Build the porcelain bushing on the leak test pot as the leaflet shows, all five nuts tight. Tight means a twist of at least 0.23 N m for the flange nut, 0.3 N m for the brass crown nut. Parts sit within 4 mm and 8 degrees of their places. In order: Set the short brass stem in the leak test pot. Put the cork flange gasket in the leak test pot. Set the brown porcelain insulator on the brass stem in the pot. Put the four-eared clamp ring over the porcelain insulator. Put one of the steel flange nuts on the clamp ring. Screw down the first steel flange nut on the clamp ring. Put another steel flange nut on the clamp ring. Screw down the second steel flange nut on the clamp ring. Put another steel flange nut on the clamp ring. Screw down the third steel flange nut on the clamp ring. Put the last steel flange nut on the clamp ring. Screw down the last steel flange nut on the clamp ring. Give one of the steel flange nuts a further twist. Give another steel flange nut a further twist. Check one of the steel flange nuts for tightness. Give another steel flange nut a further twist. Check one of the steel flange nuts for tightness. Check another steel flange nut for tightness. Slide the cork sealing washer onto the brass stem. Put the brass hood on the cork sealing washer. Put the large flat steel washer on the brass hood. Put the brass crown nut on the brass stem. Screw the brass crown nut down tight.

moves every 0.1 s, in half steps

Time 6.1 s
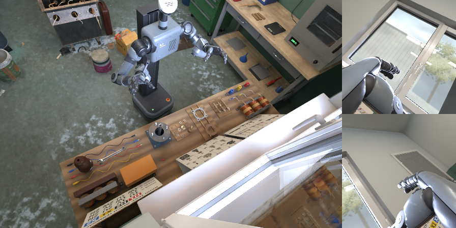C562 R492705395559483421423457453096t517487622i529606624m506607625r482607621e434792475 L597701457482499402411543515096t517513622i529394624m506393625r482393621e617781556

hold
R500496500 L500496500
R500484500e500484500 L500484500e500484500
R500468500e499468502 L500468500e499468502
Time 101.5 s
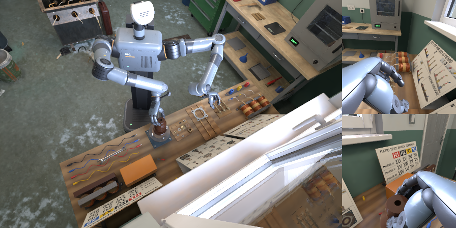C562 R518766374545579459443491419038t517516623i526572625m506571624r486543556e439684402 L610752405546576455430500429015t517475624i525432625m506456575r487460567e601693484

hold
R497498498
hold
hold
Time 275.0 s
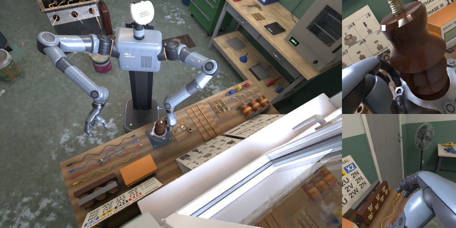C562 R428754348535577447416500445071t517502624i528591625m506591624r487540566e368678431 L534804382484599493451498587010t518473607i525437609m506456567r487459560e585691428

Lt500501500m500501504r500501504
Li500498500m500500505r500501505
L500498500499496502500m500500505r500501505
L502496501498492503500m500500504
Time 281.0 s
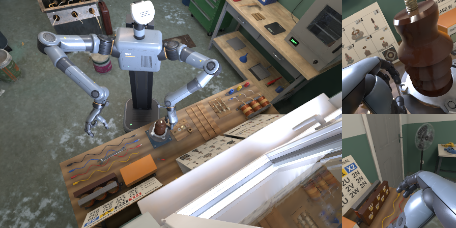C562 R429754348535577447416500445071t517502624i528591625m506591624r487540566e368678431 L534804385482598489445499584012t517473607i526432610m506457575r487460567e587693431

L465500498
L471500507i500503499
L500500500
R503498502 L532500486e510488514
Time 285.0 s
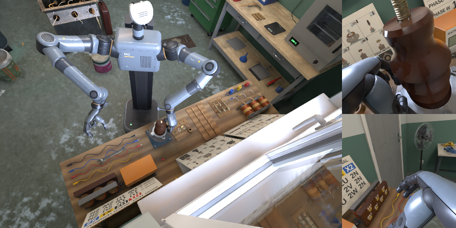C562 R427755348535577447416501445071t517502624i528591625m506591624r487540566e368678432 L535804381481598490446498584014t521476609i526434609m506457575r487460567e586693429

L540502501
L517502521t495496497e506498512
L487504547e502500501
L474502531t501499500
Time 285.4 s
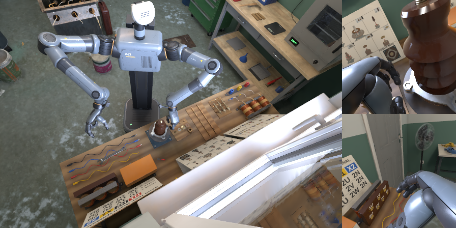C562 R429755347535577447416500445071t517502624i528591625m506591624r487540566e368678431 L537805387481598490446498584011t515472607i526434609m506457575r487460567e589692433

R492500501 L477498498t502500501
R495498504 L477498484t502501501
R499500502 L472500488i500503499
R500500500 L471500499
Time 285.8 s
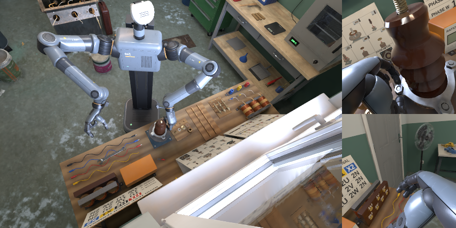C562 R428754348535577447416500445071t517502624i528591625m506591624r487540566e368678431 L532804384482598489445499584012t517473608i526432609m506457575r487460567e586693429

L475502504i500504500
L493502478
R500498503 L517500448i500504499
L521500466i500500499
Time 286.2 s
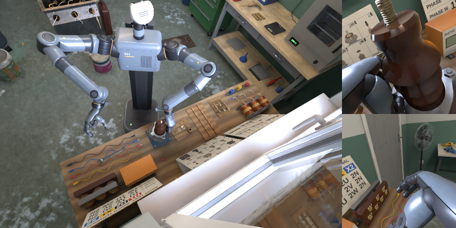C562 R428754348535577447416500445071t517502624i528591625m506591624r487540566e368678432 L532805378482598490446499584011t517474608i525436609m506457575r487460567e584694426

R504500498 L519500504i500499500
L524500519
L530502516t498499500
R503498502 L537504506t495498499i500499500
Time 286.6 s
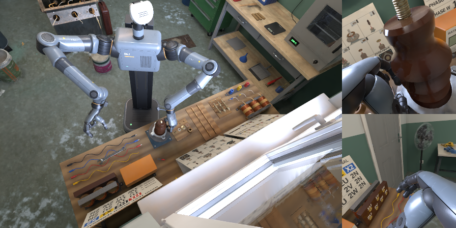C562 R427754348535577447416501445071t517502624i528591625m506591624r487540566e368678432 L535804381481598490446498584013t520475609i526435609m506457575r487460567e587693429

L539504500
L515502520t496496498
L488502545e502500504
R497502498 L476500532t501500500
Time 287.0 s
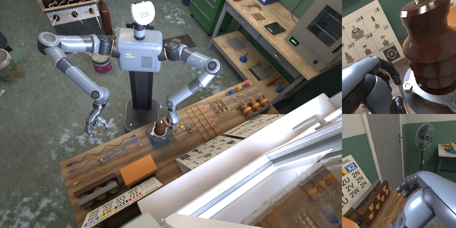C562 R429755347535577447416500445071t517502624i528591625m506591624r487540566e368678431 L537805387481598490446498584010t515472607i526434609m506457575r487460567e589693433

R493500503 L477498498
L477498484
R497500500 L469500485
L468500497i500503499
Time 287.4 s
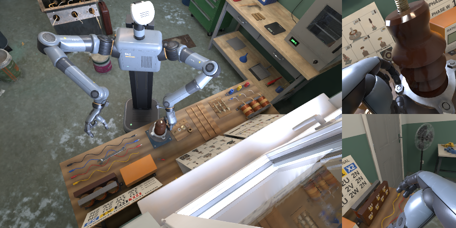C562 R428754347535577447416500445071t517502624i528591625m506591624r487540566e368678432 L532805384482598489445499584012t517473608i526432609m506457575r487460567e586693429

L472500502i500504499
R500500503 L493502478
R503498502 L518500449i500502500
L523500467i500499500
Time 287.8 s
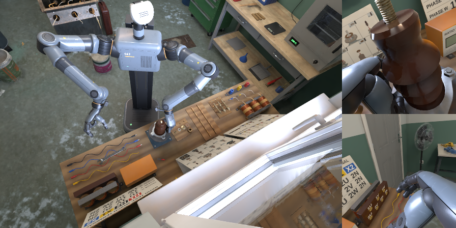C562 R428754348535577447416500445071t517502624i528591625m506591624r487540566e368678432 L532805378482598490446499584011t517473608i526436609m506457575r487460567e584694426

L519500501
L522500518i500499500
R502500501 L531502519
L539502507
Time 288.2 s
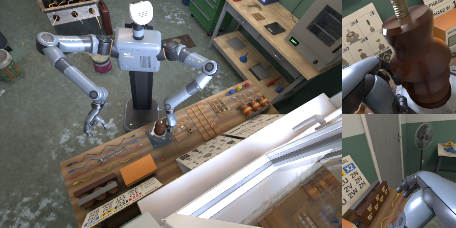C562 R427755348535577447416501445071t517502624i528591625m506591624r487540566e368678432 L535805381481598490446498584014t521476609i526434609m506457575r487460567e586693429

L539502496t494497498
L510502500t496496497
L477502508t498495497
R495502497 L469502513t501499499
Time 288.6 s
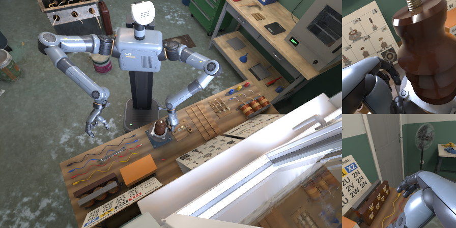C562 R429755347535577447416500445071t517502624i528591625m506591624r487540566e368678431 L536805382481598490446498584010t515472607i526434609m506457575r487460567e588693431

R492500501 L484498506t502501501
L495498504
R502498504
hold
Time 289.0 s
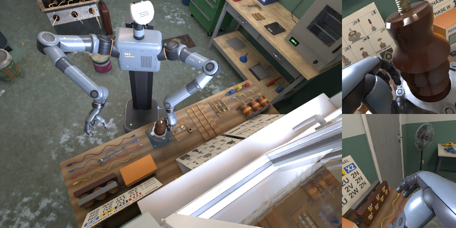C562 R428754348535577447416500445071t517502624i528591625m506591624r487540566e368678432 L534805383482598490446499584011t517473608i526434609m506457575r487460567e587694430

hold
hold
L500500500
hold
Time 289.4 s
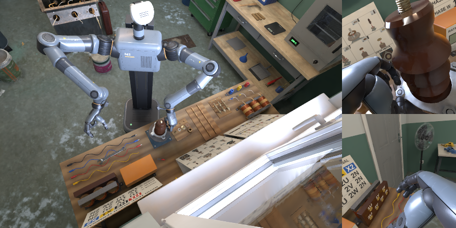C562 R428755348535577447416500445071t517502624i528591625m506591624r487540566e368678432 L534805382482598490446499584011t517473608i526434609m506457575r487460567e587694430

L502502501
R503500499
hold
L502498511e501494503
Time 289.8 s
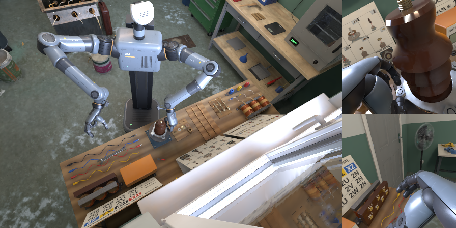C562 R428755347535577447416500445071t517502624i528591625m506591624r487540566e368678431 L535805382481598490446498584011t517473608i526434609m506457575r487460567e587694429

L508498535e510494514
L508500535
L499502509
L485502490i500504499
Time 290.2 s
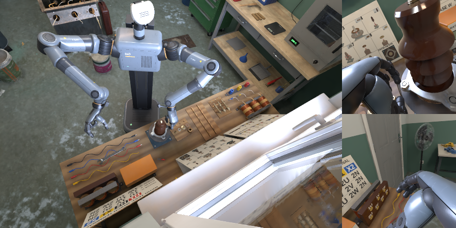C562 R429754348535577447416500445071t517502624i528591625m506591624r487540566e368678431 L536805386482598489445499584013t517473608i526432610m506457575r487460567e588693431

L473500486i500504499
L467500494
L468500507i500505499
L485502494
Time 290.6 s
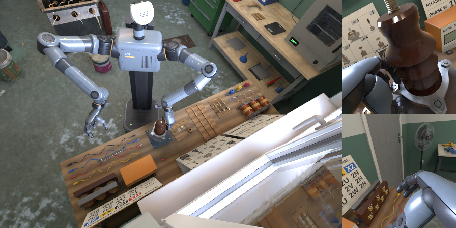C562 R428755347535577447416500445071t517502624i528591625m506591624r487540566e368678431 L530805385482598490446498584012t517473608i526433610m506457575r487460567e585694427

L507502459i499506498
L519500452
L517500485i500499500
L518500513i500498501
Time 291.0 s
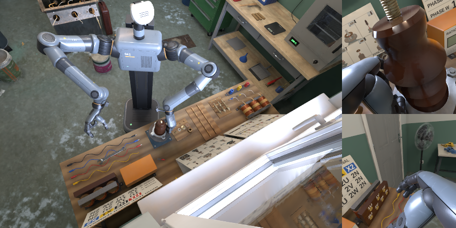C562 R428755347535577447416500445071t517502624i528591625m506591624r487540566e368678431 L533805379481598490446498584011t519474608i525436608m506457575r487460567e585694427

L525500517
L532500510t497498499i500499500
L538500497i500499500
L524502507t497497498e508492513
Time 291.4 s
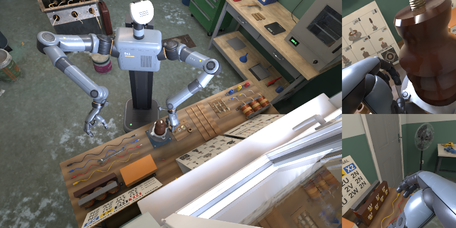C562 R428754348535577446416500445071t517502624i528591625m506591624r487540566e368678431 L539805381482598490446499584012t517475608i526435609m506457575r487460567e588693431

L498504538
L478502546t500499499
L478498514t501500500
L481498489
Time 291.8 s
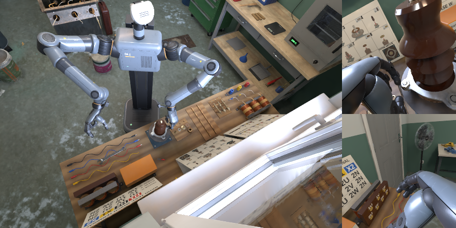C562 R428754348535577447416500445071t517502624i528591625m506591624r487540566e368678431 L536806387482598490445499583011t517472607i526434609m506457575r487460567e588694432

L474500482
R497502498 L462500488
R492502497 L460500501i500503499
L476500493i499504499
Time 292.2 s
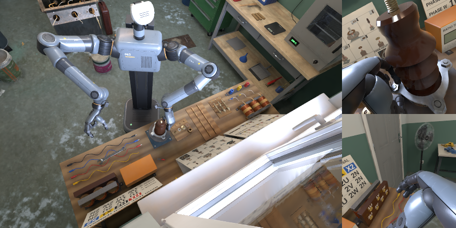C562 R428755347535577447416500445071t517502624i528591625m506591624r487540566e368678431 L530806385481598490446498584011t517473607i526433609m506457575r487460567e585695427

R499498504 L504500459i499504499
R506498502 L522500454i500501500
L524500487
L521500512i500499500
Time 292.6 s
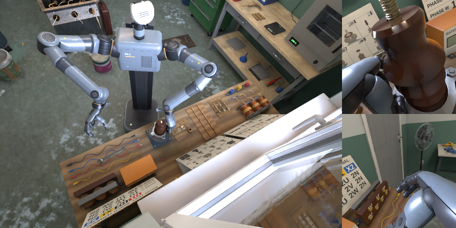C562 R428755347535577447416500445071t517502624i528591625m506591624r487540566e368678431 L533805379481598490446498584011t519473607i526435609m506457575r487460567e585694427

L526502518
R501498503 L535502512t496500500
L542504502e514488519
L534504511
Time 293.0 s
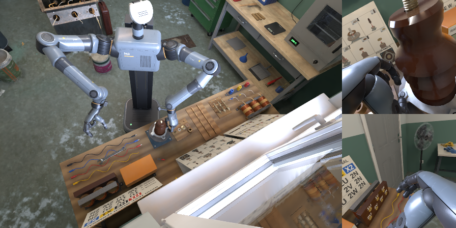C562 R427754348535577446416500445071t517502624i528591625m506591624r487540566e368678431 L537805381482598490446499584014t518476609i526434609m506457575r487460567e588693430

L510504538t495496498
L484504545
R493502500 L476500510t501499500
L475498487t502500500
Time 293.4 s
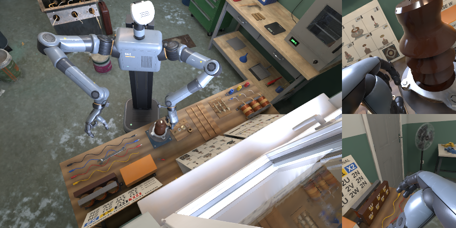C562 R428755347535577447416500445071t517502624i528591625m506591624r487540566e368678431 L537806387482598490445499583010t516472607i526435608m506457575r487460567e589694432

L471498482500502500500
R498500499 L459496486i500499501
L450496492
R485506494 L451496475
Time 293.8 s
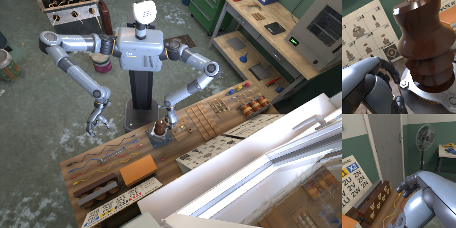C562 R431754348535577447417499445071t517502624i528591625m506591624r487540566e368678431 L536806386482598489443499582013t517473607i526430609m506457575r487460567e587695429

R480506498 L464498443i500503501
R481504499501502498500 L492502448i500504500
R498500499 L515500489
R519496501499498502500 L530498516
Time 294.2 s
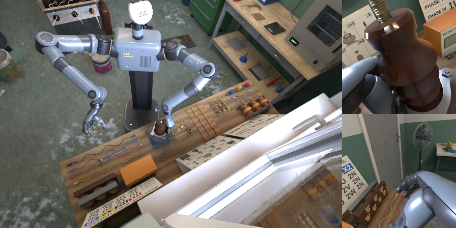C562 R426755348535577446416501446071t517502624i528591625m506591624r487540566e367678432 L531806379482598489447499585011t517473607i526435609m506457575r487460567e585695426

R521496498 L540500520502498501500
R508500496 L538500509
L534500497e511488520
L513502495t498497500e499492502
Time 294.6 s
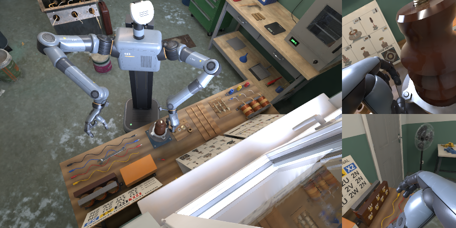C562 R428754348535577446416500445071t517502624i528591625m506591624r487540566e369678431 L539806381482598489446499584012t517474608i526435609m506457575r487460567e588693431

R500500500 L482500505t499497499e489500485
L468500514e488508482
R496500502 L477500508
R494500501 Lt501500500
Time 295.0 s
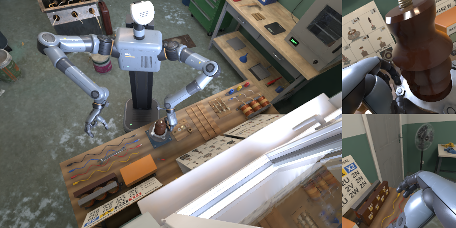C562 R428754348535577447416500445071t517502624i528591625m506591624r487540566e368678431 L534806383481598490446498584011t517473607i526435609m506457575r487460567e587694429

hold
L502500501
hold
hold
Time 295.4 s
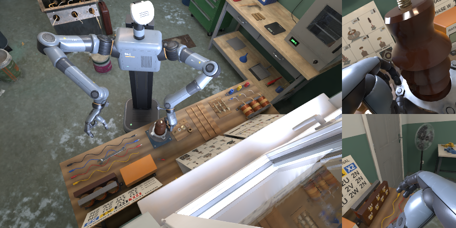C562 R428754347535577447416500445071t517502624i528591625m506591624r487540566e368678431 L534806383481598490446498584011t517473607i526435609m506457575r487460567e586694429

L500498503
hold
hold
hold
hold
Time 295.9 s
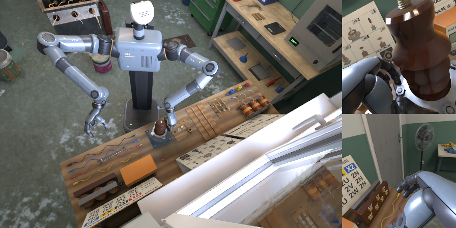C562 R428754348535577447416500445071t517502624i528591625m506591624r487540566e368678431 L534806383481598490446499584011t517473607i526435609m506457575r487460567e587694429

L500500500501496498500
L498502499502492497500
L498502499501490498500
L498500499501490498500
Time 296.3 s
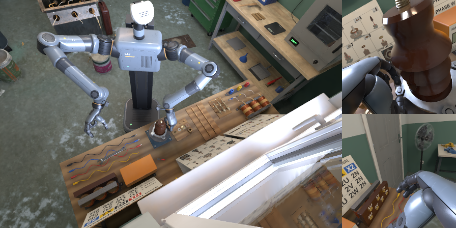C562 R428754348535577447416500445071t517502624i528591625m506591624r487540566e368678431 L534806383483598490442498581011t517473607i526435609m506457575r487460567e586695428

L498500499499492497500
hold
L500500500500500500500
Lt500498500i500503500
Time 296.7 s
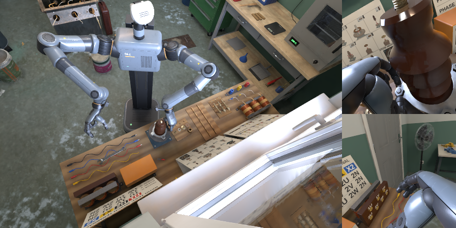C562 R428754347535577447416500445071t517502624i528591625m506591624r487540566e368678431 L534806383484598489439499579011t517473607i526435609m506457575r487460567e585695426

Lt500495500i499505500
Li499505500
Li499505500
Li500501500
